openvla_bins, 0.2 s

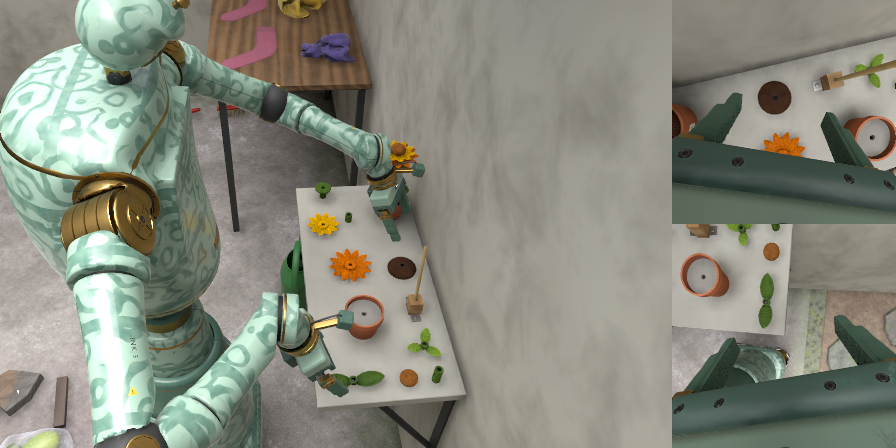R -14 254 1036, 36 52 78, 38 68 -63, 110. L 157 -4 1362, 37 75 54, -34 65 -68, 92. Base. Camera 1131, 5 -70 -71

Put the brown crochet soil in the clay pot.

128 138 138 128 128 128 255 127 138 138 128 128 128 213 128 128 128
